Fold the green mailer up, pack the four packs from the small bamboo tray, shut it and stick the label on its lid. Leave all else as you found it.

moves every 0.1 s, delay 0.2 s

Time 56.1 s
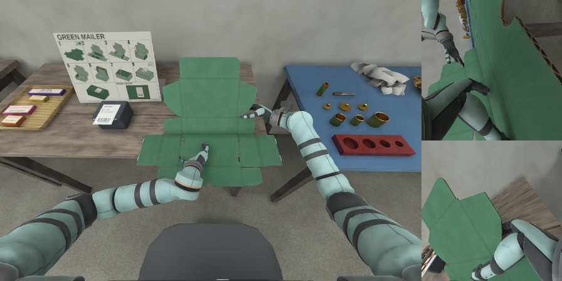C556 R532612361401511497500533594069t513498604i518580605m503580606e589607267 L483637325453564562423505436081t507512601i514408602m503407603e413608267 E500548

R541502490503500499500t500512500i500489500m500488500 Lt505508496i503493496m501493496
R530503480507500499500t500505500i500496500m500498499 L500495500497501499500t505508496i503493496
R516504470513501497500t501520497i499488498m500494498 L501485500494504498500i504495498
R507505464516501496500t500502500i500498500m500497500 L501483502492506497500t504503498i502498499e491486514
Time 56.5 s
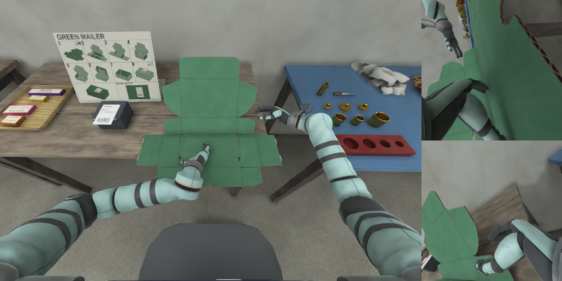C556 R550614358401513497501530595042t513512605i518565605m503566606e595605264 L482637325453564561423505436081t508519598i515402598m503400599e413608266 E500548

R502506460517500497500t500505499i500495499m500496500 L501490505489508496500t502500500i501501500e488482517
R501507459517500497500t499495501i500503501m500499501e485520458 L501496506487509495500i499502501e487481516
R501507459517501496500 L501498507486510494500t500499501
R501507459517501496500i500503501 L501499507486510494500
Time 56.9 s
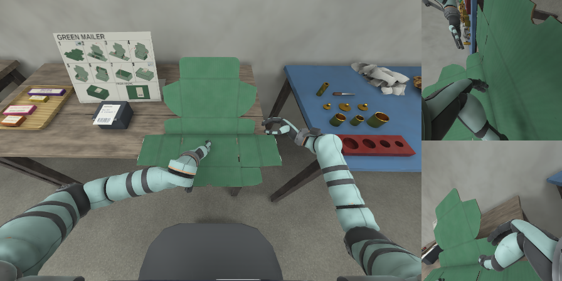C556 R553617342402518502504506600030t513519604i518560605m503563605e595612247 L484633327463575555417500445081t513522596i518400597m504399599e410603272 E500548

R501507459517500497500 L501499507487509495500
R498507460517500497500t500499500 L502498508487509495500
R494507462517500497500 L502499508487510495500
R488508464517500497500 L501499508486510495500
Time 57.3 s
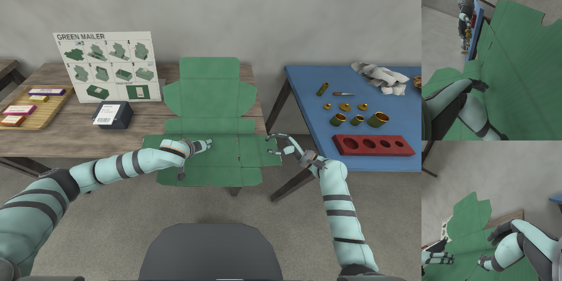C556 R554621324403523510505480598033t513517604i518563606m503563605e588618228 L485633330477587543409497458081t513522597i517400598m504399599e405594278 E500548

R482509467517500497500e474503473 L501499508486509495500
R477509470517500497500e482499475 L502499507487509494500
R475509471517500496500e486497476 L502499507487509494500
R474509471517500496500e487496478 L502500507486509495500
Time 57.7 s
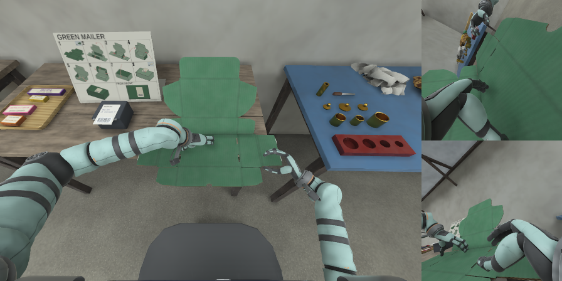C556 R549625310405525517505455589034t513516604i518563606m503563605e576621213 L487633333489596526404496473081t513522597i517400598m504399599e403585285 E500548

R474509471517500496500e488496480 L502501507486510495500
R474509471517500496500e484496482 L502506506489508495500
R474509471517500497500 L502515505492506496500
R481506479512500498500 L502514503494504498500
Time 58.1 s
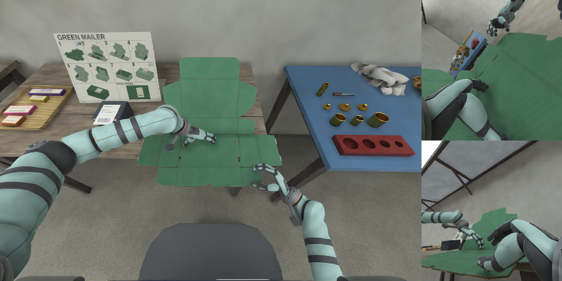C556 R537630297407525525502433575034t513516604i518563606m503563605e570619202 L488635336499600507401500487081t513522597i517400598m504399599e406580290 E500548

R492503491505500499500 L500508500
R499501499 Lm499500501
Lt498498501
hold
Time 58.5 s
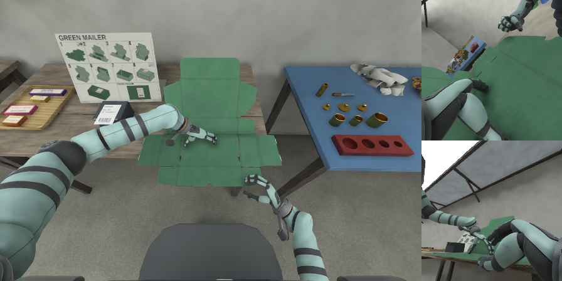C556 R531633291408524530501423564034t513516604i518563606m503563605e562618198 L489638339503600500400503491081t514523597i517400598m504399598e410582292 E500548

Lt497497501
hold
R501500501 L500507499t496497501
Lm499501502
hold
Lt497497502
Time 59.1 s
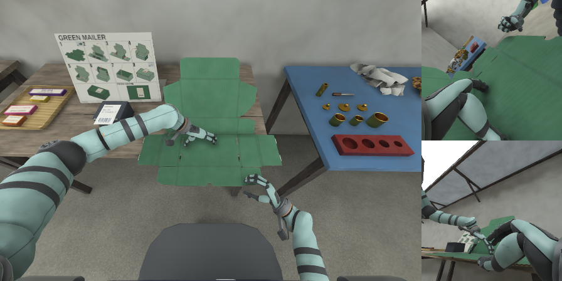C556 R531633291407524529501423564034t513516604i518563606m503563605e562618198 L489638338503600501400503491081t514523596i517400598m504399598e410582292 E500548

hold
R499501502 Lt496496502m498501502
R494508506500499500500
R490514512 Lt495495502
R492509519
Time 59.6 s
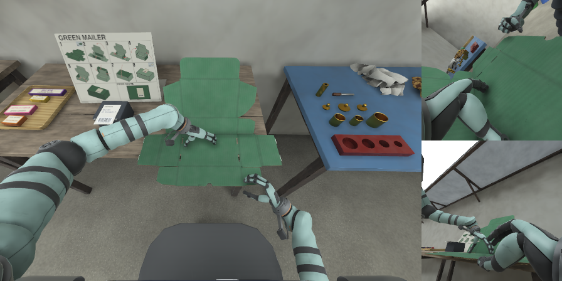C556 R531634292407524529501423564034t513516604i518563606m503563605e562618199 L489637338503600501400503491081t514523596i517400598m504399598e410582292 E500548

R496500523
R500488517499502498500e508502506
R501479510498504496500e514498493 Lt495495502
R500475507497505495500e515496489
